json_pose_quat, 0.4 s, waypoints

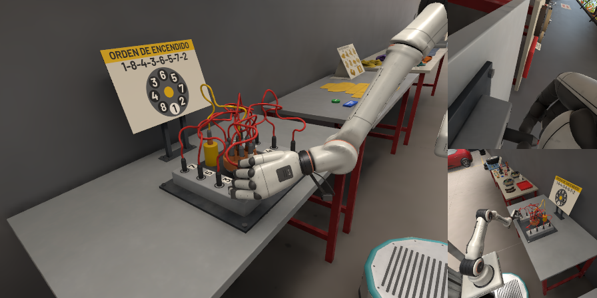R 596 633 908, 93 2 -37, 1 100 9, 1, tips 20 50 153, 26 80 156, 9 64 89, -15 60 80, -31 59 73. Base. Camera 178 1125 1328, 61 -67 -43, -76 -65 -7
{"arm": {"position": [0.596, 0.633, 0.908], "rotation": [0.561, 0.031, 0.826, 0.035], "gripper": 0.001, "thumb": [0.020, 0.050, 0.153], "index": [0.026, 0.080, 0.156], "middle": [0.009, 0.064, 0.089], "ring": [-0.015, 0.060, 0.080], "little": [-0.031, 0.059, 0.073]}, "base": [0.000, 0.000, 0.000]}

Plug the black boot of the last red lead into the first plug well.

{"arm": {"position": [0.597, 0.634, 0.905], "rotation": [0.561, 0.032, 0.826, 0.035], "gripper": 0.000, "thumb": [0.028, 0.076, 0.139], "index": [0.032, 0.053, 0.139], "middle": [0.009, 0.064, 0.088], "ring": [-0.015, 0.061, 0.080], "little": [-0.030, 0.059, 0.073]}}
